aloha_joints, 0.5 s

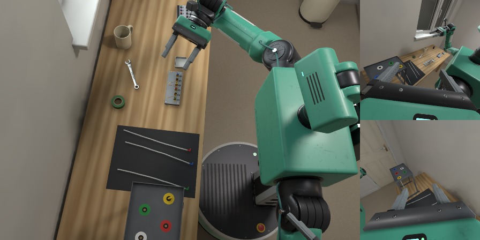R joints 51 52 -5 137 -84 79 13, 434 -188 535, 49 76 -42, 85 -53 1, 66. L joints 14 66 75 140 -37 90 21, 205 315 597, 53 -77 -35, -81 -58 6, 110. Torso joints 629. Camera 462 369 1364, -5 -40 -92, -100 -2 6
[0.252, 1.154, 1.307, 2.443, -0.651, 1.567, 0.369, 1.00, 0.890, 0.914, -0.084, 2.399, -1.471, 1.373, 0.234, 0.60, 0.629]

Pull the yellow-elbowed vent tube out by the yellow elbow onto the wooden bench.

[0.252, 1.153, 1.308, 2.442, -0.651, 1.568, 0.369, 1.00, 1.135, 0.693, -0.487, 2.476, -1.866, 1.475, 0.609, 0.52, 0.629]
